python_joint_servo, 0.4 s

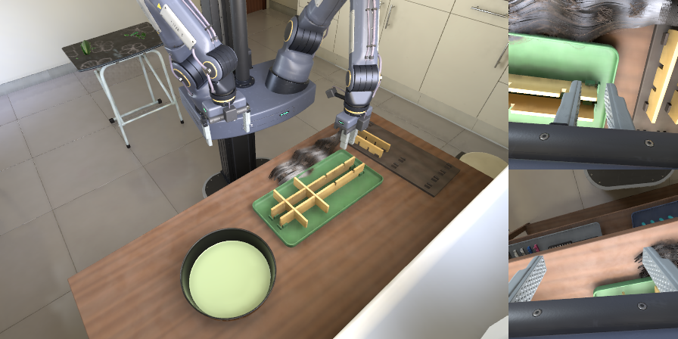R joints -17 4 -8 137 -27 46 29, 279 -200 163, 0 0 -100, 0 100 0, 110. L joints -20 37 -11 111 -22 38 40, 424 139 90, 1 0 -100, -19 98 0, 26. Torso joints 512. Base. Camera 946 -443 748, -62 30 -72, 47 88 -4
right.servo_j([-0.300, 0.066, -0.136, 2.386, -0.472, 0.809, 0.513])
right.gripper.move(0.110)
left.servo_j([-0.341, 0.643, -0.192, 1.944, -0.386, 0.655, 0.692])
left.gripper.move(0.026)
torso.move(0.512)
base.move(0.000, 0.000, 0.000)

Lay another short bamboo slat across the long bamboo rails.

right.servo_j([-0.300, 0.067, -0.136, 2.386, -0.473, 0.808, 0.514])
left.servo_j([-0.176, 0.496, -0.245, 2.081, -0.422, 0.605, 0.514])
